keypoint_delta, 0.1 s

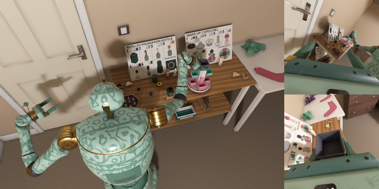R 405 1106 1060, 82 55 15, 18 0 -98, 60. L -628 1076 744, 71 7 70, 68 -31 -66, 110. Base. Camera 1338, -4 80 59, 100 5 0

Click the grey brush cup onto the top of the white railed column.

R502505504501502488498501508 L502499502500501500500501500 B500500500
